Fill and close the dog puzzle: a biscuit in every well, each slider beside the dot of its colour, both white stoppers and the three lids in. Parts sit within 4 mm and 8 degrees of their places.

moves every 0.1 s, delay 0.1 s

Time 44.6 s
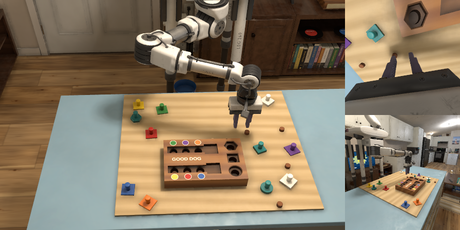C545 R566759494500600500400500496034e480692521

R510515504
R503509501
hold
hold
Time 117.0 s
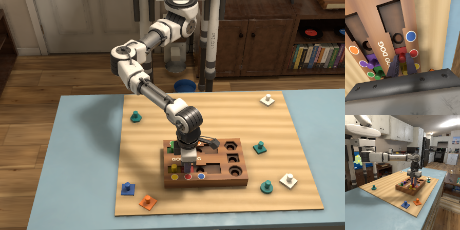C545 R513761446501600500505500400024e457701517

hold
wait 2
R500487500
R498474500500500500510
R490467498
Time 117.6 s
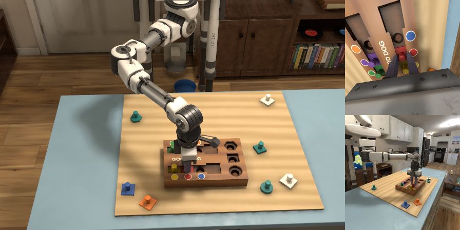C545 R513757445501600500505500400024e457701517

R479468495500501500500e497483504
R466477491e493486507
R456487489500501500500e490492509
R451496488500502500500
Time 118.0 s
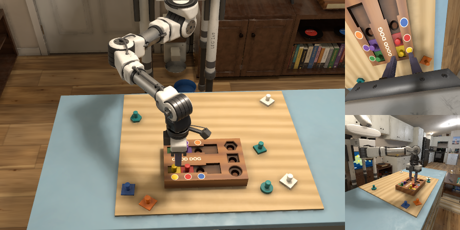C545 R503746443501600500504500400034e456694519

R450501487
R451505487500501500500
R451509487500501500500e495505503
R452514488500502501500e497504502
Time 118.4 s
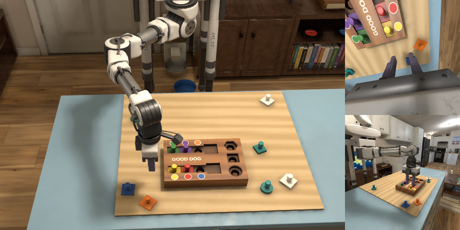C545 R482747437501600501502501400034e452696522

R456520489
R466526491
R477528493499501500500
R488524496
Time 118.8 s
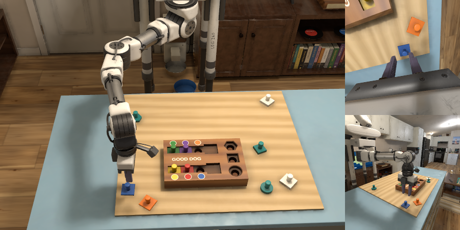C545 R465756433500600501500501400034e451700522

R494517499
R499509500500501500500
R500503500
hold
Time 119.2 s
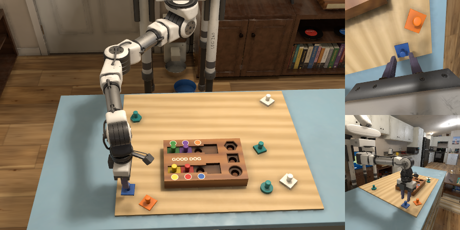C545 R463762432501600500499500400034e451704522

hold
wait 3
R501507500
R501514499500499500495
R501516499
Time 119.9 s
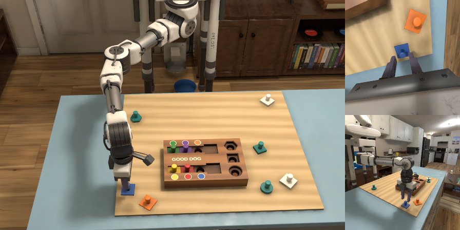C545 R464764432501600500498500400034e451705522

R500514500e500504499
R500509500
R500504500
R500502500
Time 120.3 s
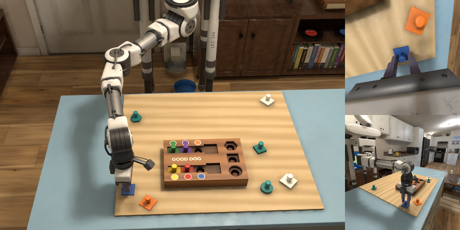C545 R464768432501600500499500400029e451707522

hold
R500500500500500500485
hold
hold
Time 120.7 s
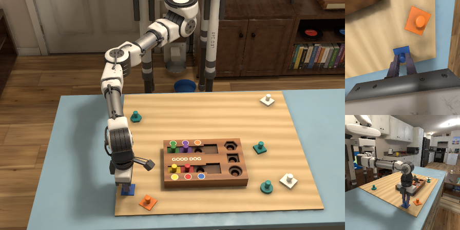C545 R464769432501600500499500400017e451707522

hold
R500500500500500500495
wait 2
R501487500500500500490
R504474501
R515466503
R527467506500499500500e501481501
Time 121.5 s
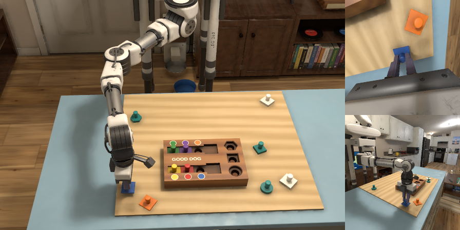C545 R464764432501600500499500400017e451705522

R539472508e503482499
R547478510e505487497
R553484510501499500500e508491496
R554489510e511493493
